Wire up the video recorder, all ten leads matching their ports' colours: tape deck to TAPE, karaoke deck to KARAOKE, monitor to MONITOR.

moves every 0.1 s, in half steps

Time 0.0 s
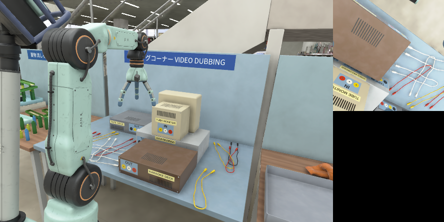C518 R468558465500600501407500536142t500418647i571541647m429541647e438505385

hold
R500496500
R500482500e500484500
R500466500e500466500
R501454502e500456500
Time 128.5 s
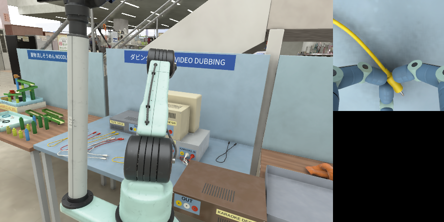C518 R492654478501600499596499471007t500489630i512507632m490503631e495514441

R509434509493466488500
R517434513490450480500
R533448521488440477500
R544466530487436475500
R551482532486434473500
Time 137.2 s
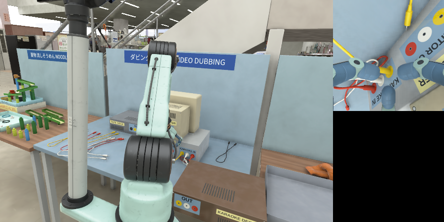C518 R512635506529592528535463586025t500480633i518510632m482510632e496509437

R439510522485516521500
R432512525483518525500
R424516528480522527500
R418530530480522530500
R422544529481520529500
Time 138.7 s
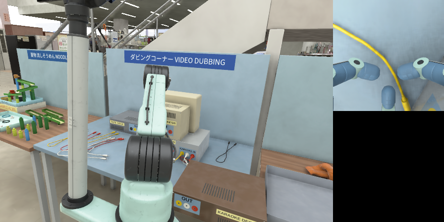C518 R485654514500600500562500578025t500480633i518510632m482510632e491531452

R502530499
R500524500
R500516500
R500508500
hold
Rt500504501i496498501m504498501
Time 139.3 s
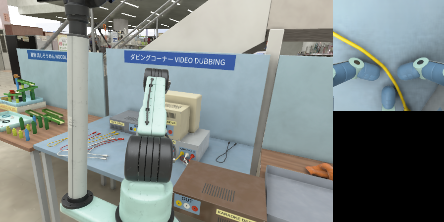C518 R485658514500600500562500578025t500480632i518510632m483510632e491534454

hold
Rt500504500
Rt500504500i496498500m504497500
Rt500504500i496498500m504497500
Rt500504500i496498500m504498500
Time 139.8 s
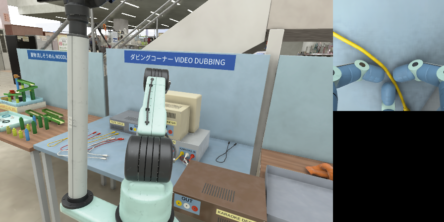C518 R485658514500600500562500578011t500486632i513507632m488506632e491534454

Rt500504500i496498500m504498500
Rt500504500i496498500m504498500
Rt500504500i496498500m504498500
Rt500504501i496498501m504498501
Rt500504500i496498500m504498500
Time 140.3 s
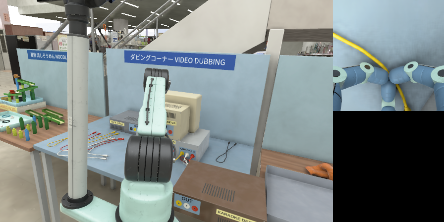C518 R485658514500600500562500578002t500491633i509505633m492504633e491534454

Rt500501500i495497500m505497500
Rt500503498i496498497m504498497
Rt500506496i493496495m507496495
Rt500508494i490495492m510495492
hold
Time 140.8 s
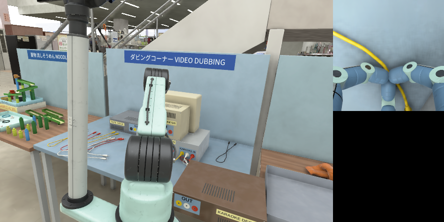C518 R485658514500600500562500578001t500492633i508504633m493504634e491534454

Rt500508495
hold
hold
R499488496
R501468492
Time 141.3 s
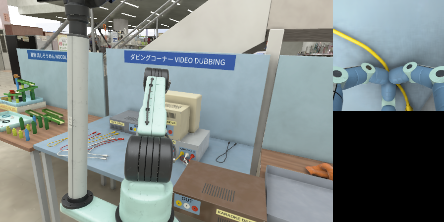C518 R485658514500600500562500578000t500492633i508504633m493504633e491533453

R501442482
R506426471
R511422465
R518426464498500501500
R526428464
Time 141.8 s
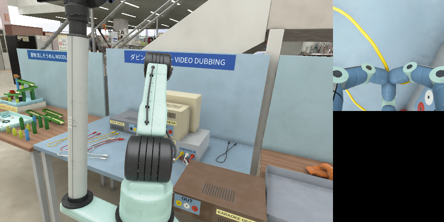C518 R488639506500600501562500578000t500493633i508505633m493504634e493517443

R534432465
R547438466
R558450465
R568464468
R575474470
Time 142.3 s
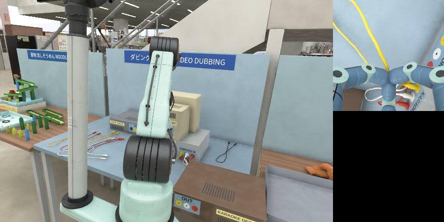C518 R501624497500600500562500578000t500493633i508505633m493504634e499504432

R580484474
R583490474
R582494477
R583496479
R584498483
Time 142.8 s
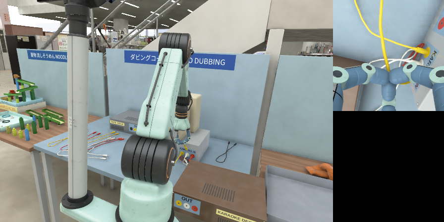C518 R523621490499600500562500578000t500493633i508505633m493504634e508502427

R585498487
R585500495
R586500499
R586502506
R585504512
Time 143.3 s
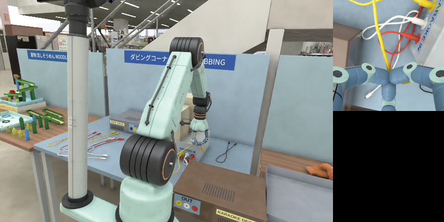C518 R547621489500600500562500578000t500493633i508505633m493504634e519505427

R585504517
R581506520
R583508521
R583510521
R583516521
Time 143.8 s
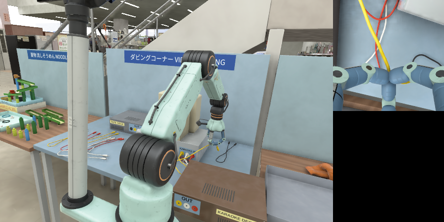C518 R570622494500600499562501578000t500493633i508505633m493504634e530516432

R581522520
R575532517
R571538515
R558536512
R538528507
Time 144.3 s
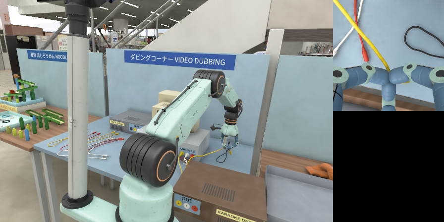C518 R589631499499600499562501578000t500493633i508505633m493504634e542533436

R518516504
R506504501
hold
hold
R503496515
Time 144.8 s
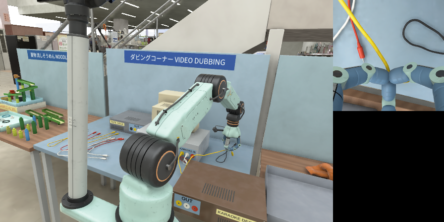C518 R592632500500600500562500578000t500493633i508505633m493504634e543536437

R509490533502500499500
R515486551503500498500
R520484562506500495500
R527492564515500489500
R532500561523500483500
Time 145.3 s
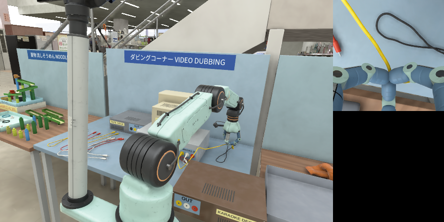C518 R596629513504600505562493578000t500493633i508505633m493504634e544548441

R527502547523500483500
R522504533518500487500
R513502518
hold
R501498502502500499500
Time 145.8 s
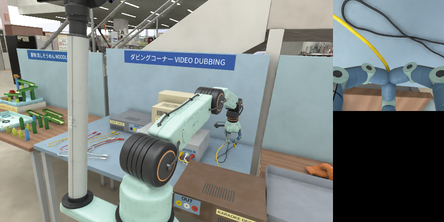C518 R601630521513598517561479576000t500493633i508505633m493504634e544549442

R500500500
hold
hold
hold
hold
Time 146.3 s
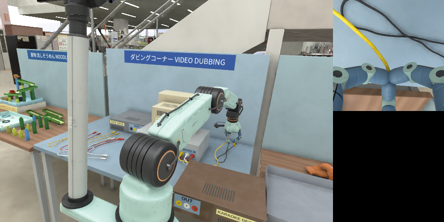C518 R601630521513598518561478576000t500493633i508505633m493504634e544549442

hold
hold
hold
R504510492498498501500
R508520484497496502500
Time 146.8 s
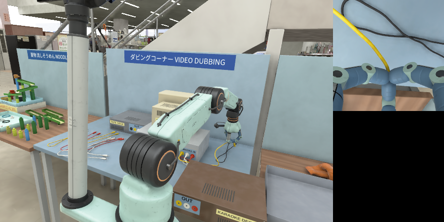C518 R601630521513598518561478576000t500493633i508505633m493504634e544549442

R514532475495496504500
R518540470492494503500
R517546465492494503500
R514548465492494503500
R508548467491492504500
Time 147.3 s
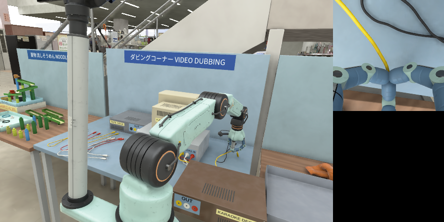C518 R606641512509599512557485581000t500493633i508505633m493504634e548555440

R502552469492492506500
R499550471492492506500
R497550472494492505500
R497542482497494502500
R497532490498496501500
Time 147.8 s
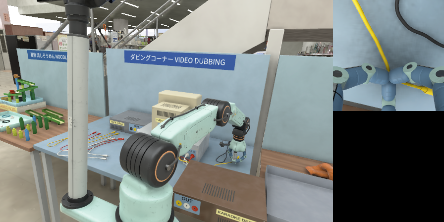C518 R605655505504600506551493585000t500493633i508505633m493504634e551561440

R498518497t500502497i495497495m505497495
Rt500493499i504502498m496502498
Rt500487500i509505499m490506499
Rt500487501i510507500m489507500
Rt500493500
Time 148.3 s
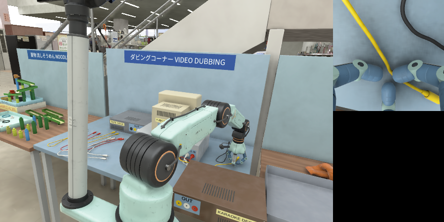C518 R605657505504600506551493586014t500484633i513507632m488507632e551562440

Ri503502501
hold
R501500502
R503498510
R503496518
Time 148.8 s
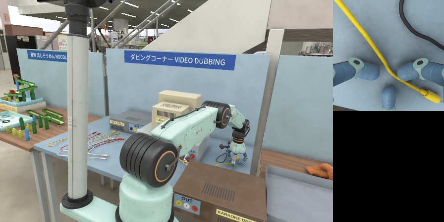C518 R605657506504600506551493586025t500479632i518510633m482511632e551564440

R503488518
R503478515
R504458509
R502448506
R502462503
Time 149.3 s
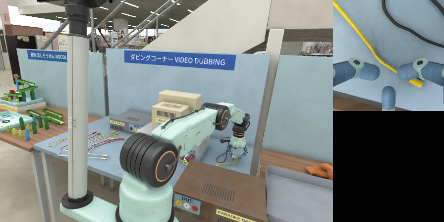C518 R606648509504600506551493586025t500479632i518510633m482511632e550565440

hold
hold
R500500500
R499496498
R496474495
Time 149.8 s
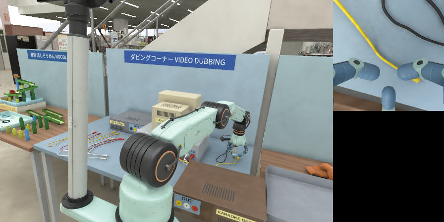C518 R606647509504600506551493586025t500479632i518510633m482511632e550564440

R491450491
R470430480500506500500
R446426467498512501500
R424432461498514501500
R411448459498518501500
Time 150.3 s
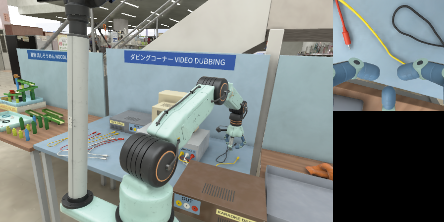C518 R596630502504600506557493582025t500479632i518510633m482511632e543535436

R397460461498520501500
R390468464498522501500
R386480469497524502500
R381488473498526504500
R380494479500526503500
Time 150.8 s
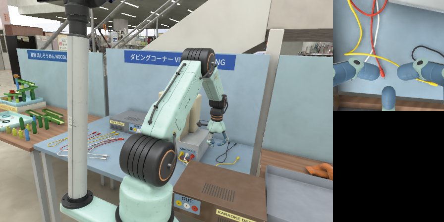C518 R566623493505600504573494568025t500479632i518510633m482511632e527511429

R378496482500526503500
R381500483498526504500
R381500483498528504500
R382500485498528501500
R382500485498528501500
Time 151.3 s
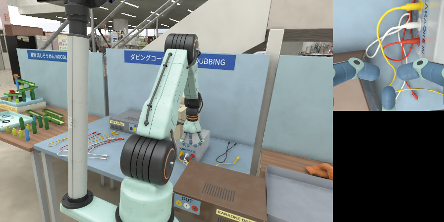C518 R533622488504600503588495547025t500479632i518510633m482511632e511502425

R382500485500530503500
R384500483500530503500
R384502483498528504500
R384500483500528503500
R385500485500528503500
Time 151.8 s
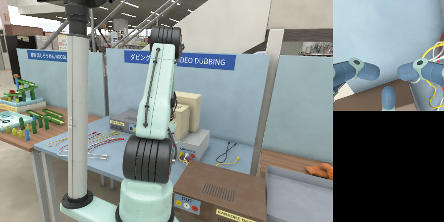C518 R501623483504600501597496522025t500479632i518510633m482511632e498497423

R384500483500528503500
R384502483500528503500
R383502486500528503500
R385502485500526503500
R381506486500524503500
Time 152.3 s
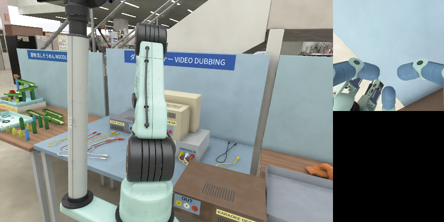C518 R469623478503600500600497496025t500479632i518510633m482511632e485497422

R382518492500524503500
R387532498500522503500
R395554509500522503500
R407568518500520503500
R431566521500514503500
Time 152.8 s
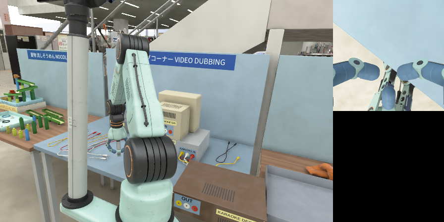C518 R442632478502600499597498478025t500479632i518510633m482511632e469506431

R453550517501510502500
R477526509
R495508504
hold
hold
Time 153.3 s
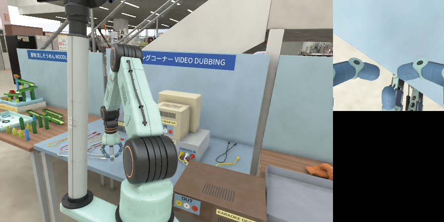C518 R434640481501600500596499472025t500479632i518510633m482511632e464512435

R500500500
hold
hold
B500503500
B500506500
B500510500
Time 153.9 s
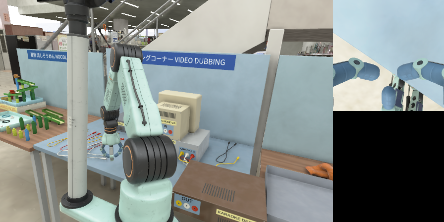C518 R433640482501600500596499472025t500479632i518510633m482511632e463512435

B500513500
B501515500
B501518500
B501521500
B500524500
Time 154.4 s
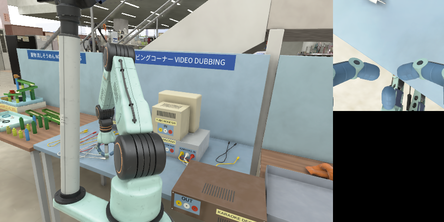C518 R426640485501600500596499472025t500479632i518510633m482511632e455512439

B500526500
B501528500
B501530500
B501533500
B501535500
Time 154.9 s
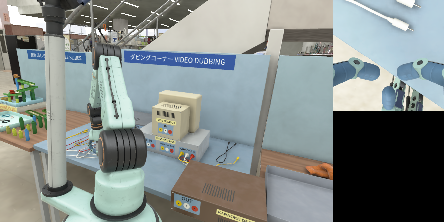C518 R411640493501600500596499472025t500479632i518510633m482511632e441512447

B501536500
B500537500
B500538500
B501539500
B501539500
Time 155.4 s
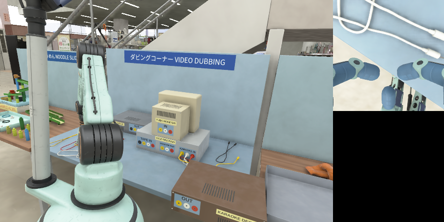C518 R393640502501600500596499472025t500479632i518510633m482511632e423512456

B501540500
B501540500
B501538500
B501538500
B501538500
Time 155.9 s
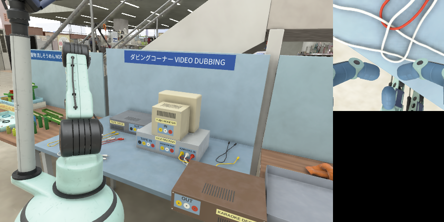C518 R374640512501600500596499472025t500479632i518510633m482511632e404512466

B501536500
B501535499
B501534499
B501532500
B501529500
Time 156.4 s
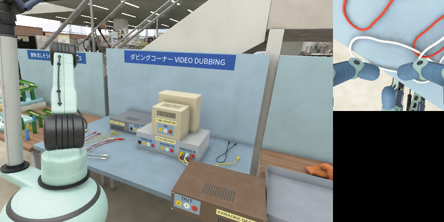C518 R358640521501600500596499472025t500479632i518510633m482511632e387512475

B500527500
B500525500
B500523500
B501520500
B501518500
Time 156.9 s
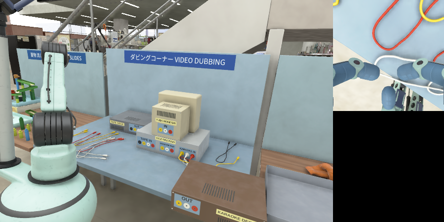C518 R345640527501600500596499472025t500479632i518510633m482511632e376512481

B500515500
B500511500
B500508500
B500505500
hold
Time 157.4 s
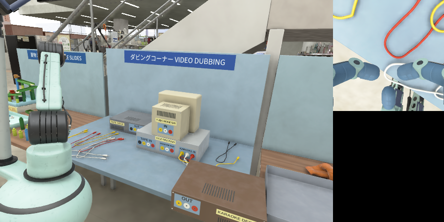C518 R340640530501600500596499472025t500479632i518510633m482511632e371512483

hold
hold
hold
hold
R496518501
